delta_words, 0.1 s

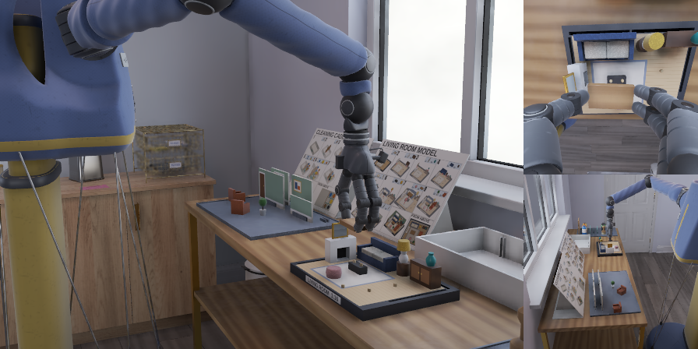R 215 354 1365, -1 100 1, 32 2 -95, 69, tips 0 -46 177, 15 45 178, -15 46 178. Base. Camera 508, 0 18 98, 100 2 0

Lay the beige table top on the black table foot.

R right 8 down 22 near 14 ccw 3 close 15t500511499i500492499m500492499 B500500500
